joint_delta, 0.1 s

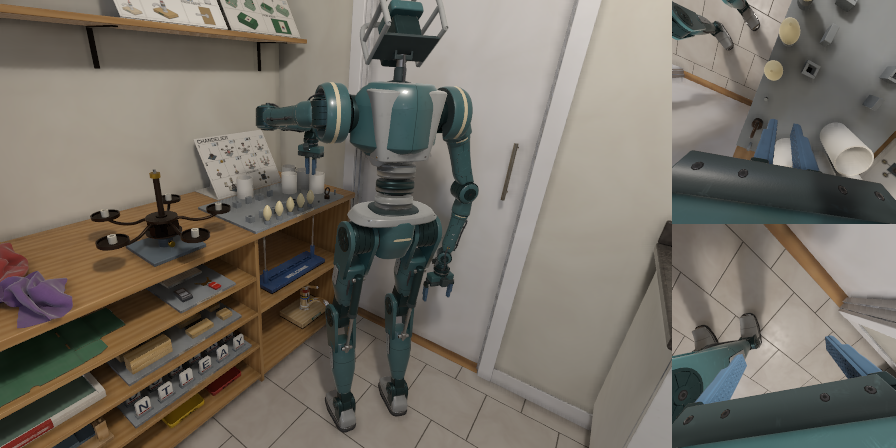R joints 2 26 -84 34 -155 9 60, 83 -329 482, 0 0 -100, 0 -100 0, 110. L joints 80 30 -95 81 -97 79 9, 521 150 955, 0 0 -100, 68 74 -1, 20. Torso joints 501. Base. Camera -1064 561 1421, 86 -30 -41, -31 -95 5

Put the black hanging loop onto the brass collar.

R500500500499500500500500 L475400492413488482448500 B500500500
